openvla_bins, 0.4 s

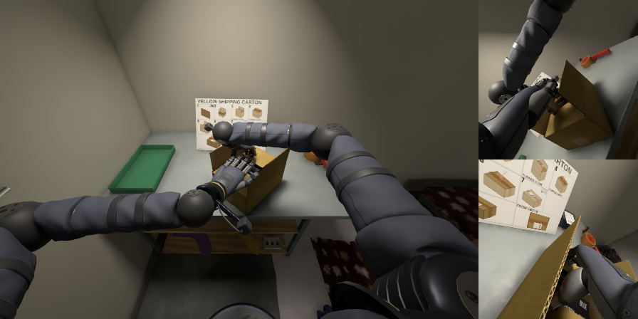R 6 -3 720, 0 75 67, 65 -51 56, 89, tips 15 -5 125, 21 99 126, 4 98 125, -13 100 122, -28 100 105. L -8 91 526, 7 37 93, -50 82 -29, 30, tips 56 -104 74, 27 -143 97, 4 -155 101, -18 -145 97, -39 -121 88. Base. Head -19 41. Camera 1390, 0 -75 -66

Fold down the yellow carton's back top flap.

128 128 128 128 128 128 240 128 128 128 128 128 128 128 129 129 128 128 128 128 128 128 184 143 137 159 103 100 80 128 128 128 128 128 128 128 129 128 128 128 128 128 128 128 128 128 128 128 128
